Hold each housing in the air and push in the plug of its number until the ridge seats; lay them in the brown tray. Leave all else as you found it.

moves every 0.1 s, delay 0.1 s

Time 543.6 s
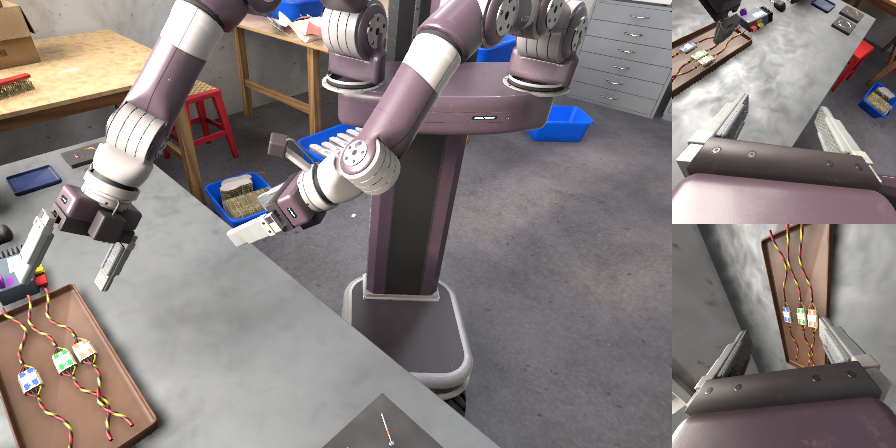C536 R405609359452576455555565552094e469521428 L465604393422557525530500595094e550530417

hold
hold
hold
hold
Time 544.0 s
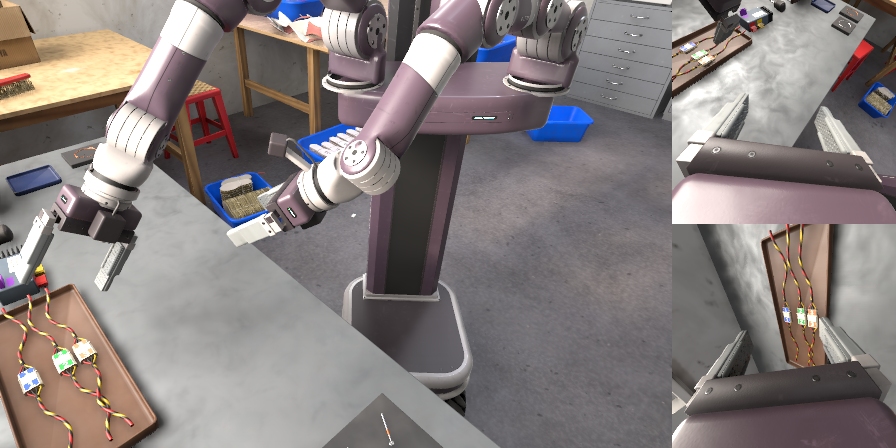C536 R405609359452576455555565552094e469521428 L465604393422557525530500595094e550530417

hold
hold
hold
hold
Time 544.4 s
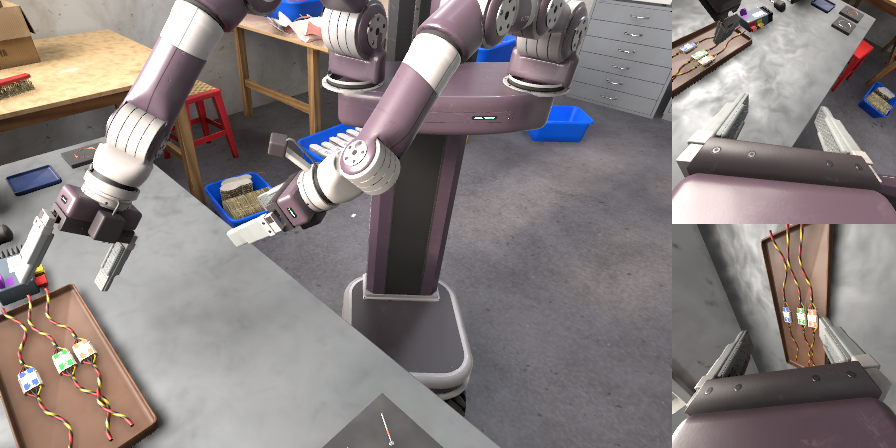C536 R405609359452576455555565552094e469521428 L465604393422557525530500595094e550530417

done
